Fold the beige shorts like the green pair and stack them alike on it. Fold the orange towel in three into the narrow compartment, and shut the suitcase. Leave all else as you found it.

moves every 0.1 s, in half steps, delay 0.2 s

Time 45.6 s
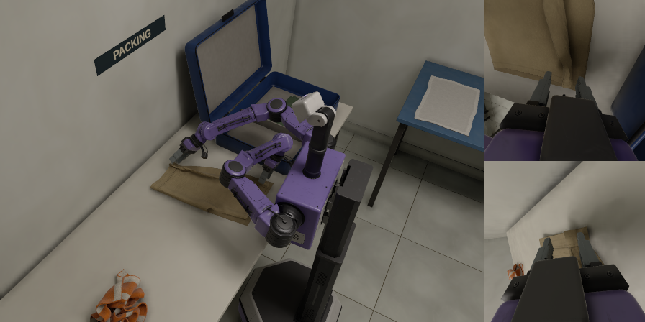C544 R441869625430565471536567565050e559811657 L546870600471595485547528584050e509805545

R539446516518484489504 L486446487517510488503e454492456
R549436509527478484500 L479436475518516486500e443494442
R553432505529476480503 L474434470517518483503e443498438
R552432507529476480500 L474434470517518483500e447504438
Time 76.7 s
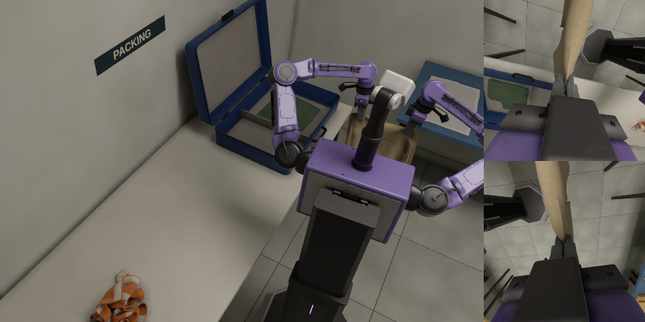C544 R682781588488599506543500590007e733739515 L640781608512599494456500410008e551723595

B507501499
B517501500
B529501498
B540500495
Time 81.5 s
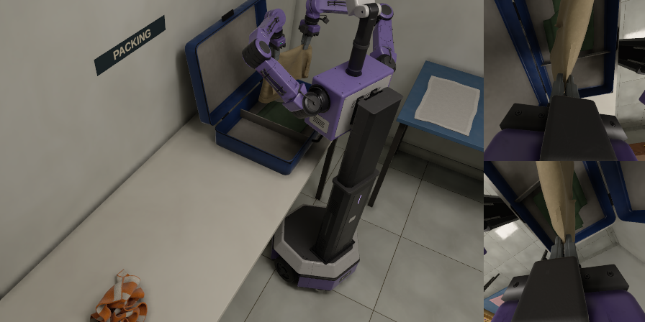C544 R590781743489599491437500578007e678739758 L553781714511599509562500422008e527723627

L506498501
hold
hold
hold
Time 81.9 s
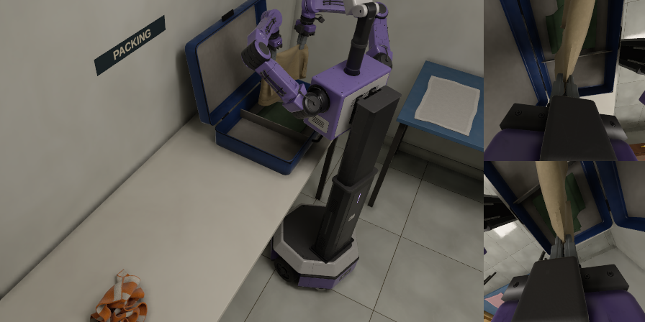C544 R588781743489599491436500577007e676739759 L552781714511599509564501423008e527723627

hold
B500500500
hold
hold
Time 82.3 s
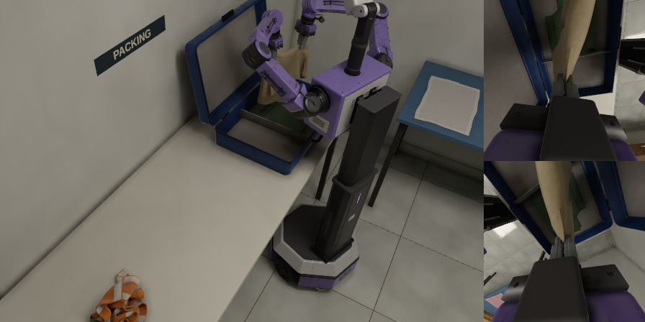C544 R588781743489599491436500577007e676739759 L552781714510599509564501423008e527723627

hold
hold
hold
hold
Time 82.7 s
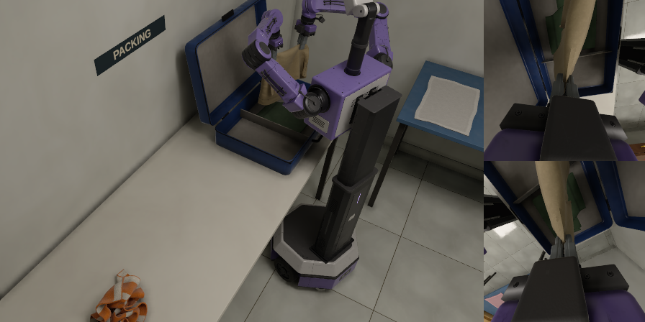C544 R588781743489599491436500577007e676739759 L552781714510599509564501423008e527723627

hold
hold
hold
hold
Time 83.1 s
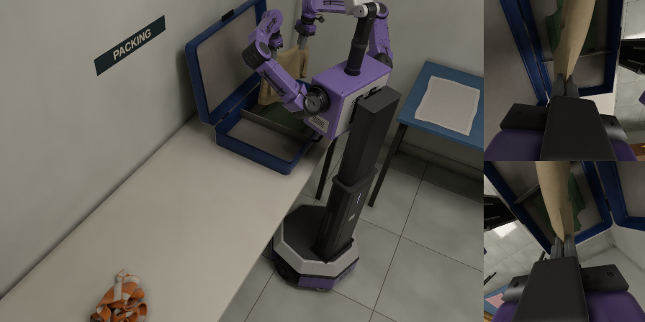C544 R588781743489599491436500577007e676739759 L552781714510599509564501423008e527723627

hold
hold
hold
hold
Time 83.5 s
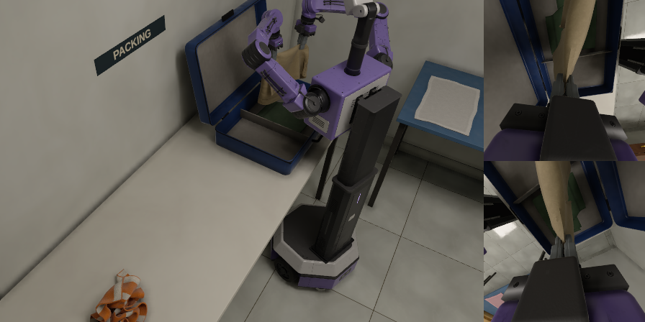C544 R588781743489599491436500577007e676739759 L552781714510599509564501423008e527723627

hold
hold
hold
hold
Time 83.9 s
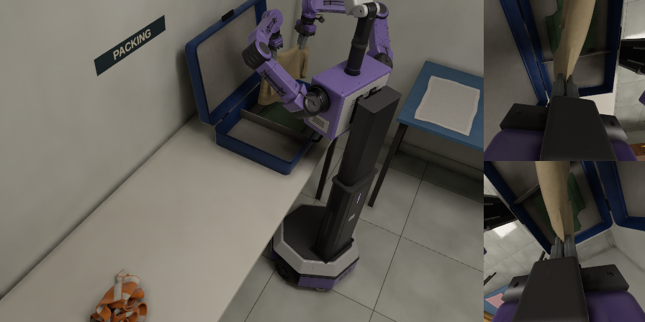C544 R588781743489599491436500577007e676739759 L552781714510599509564501423008e527723627

hold
hold
hold
hold
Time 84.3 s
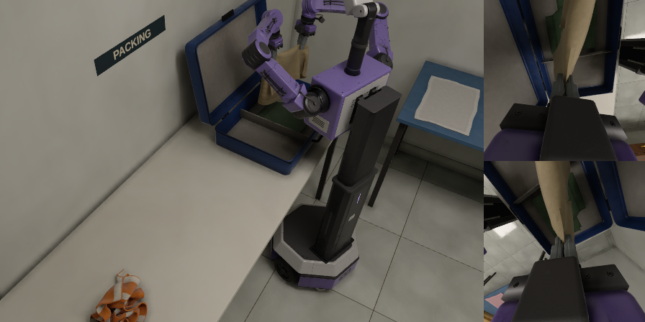C544 R588781743489599491436500577007e676739759 L552781714510599509564501423008e527723627

hold
R490502517502494501500 L497502512502494501500
R479504535503490504500 L492504523503490504500
R471506548505486504500 L489506532505486504500
R468506554504484506500 L486506535504484506500
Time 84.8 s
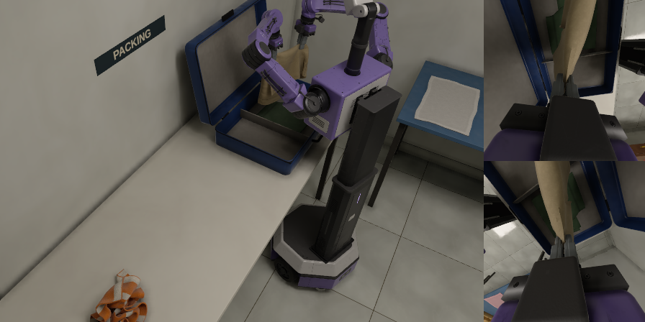C544 R587781745489599492434499575007e675740759 L552782715510599510566501424008e528723628

R468506554504484506500 L488506536505484504500
R469506552504484506500 L487506533505484504500
R468506549506484505500e472520507 L487506532505484504500
R468506549506484505500 L487504532506484505500
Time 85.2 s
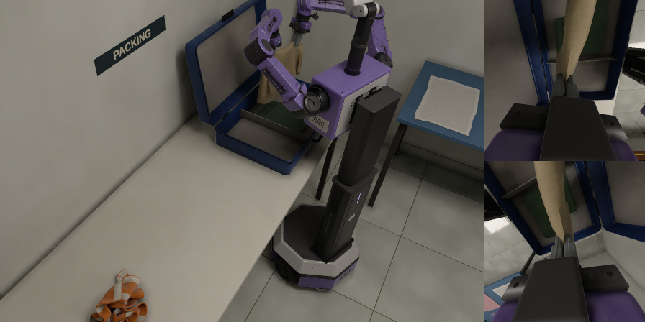C544 R582783754487599492428496570007e673741760 L550783721506599513571505430008e529722631

R468506549506484505500 L487506533506484507500
R469506552504484506500 L486506535506484507500
R469506552504484506500 L488506534504484506500
R469506552504486506500 L488504534505486504500
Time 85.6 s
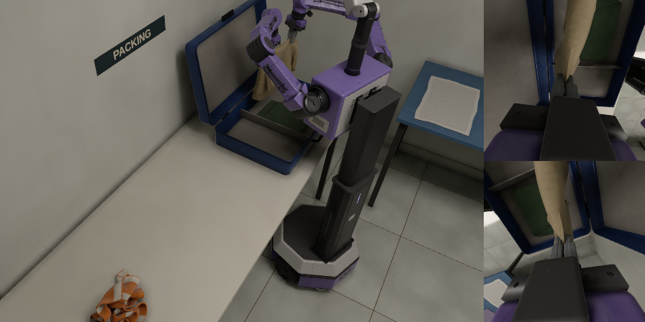C544 R576784763485599494422491561007e667745761 L547784727501599516578509438008e532722636

R469506552506486505500 L489504532505486504500
R469508547506486505500 L487508532505486504500e507506523
R475522535505490504500e480524504 L487522523505488504500
R482536520505494504500e488530507 L489536515
